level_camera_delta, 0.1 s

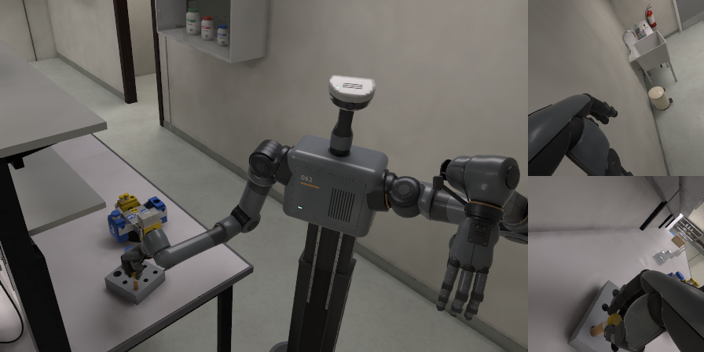R -393 1116 1092, -1 100 0, -86 -1 51, 13, tips 17 31 123, 25 60 124, 6 60 124, -13 41 60. L 391 580 577, 0 100 0, 40 0 92, 96, tips 17 13 122, 29 -106 123, 6 -107 125, -18 -107 121. Base. Camera 1238, 3 53 85, 100 -6 0

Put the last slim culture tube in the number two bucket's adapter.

R499470500500500500487t501514496i499493498m500493497r500500497 L500500500
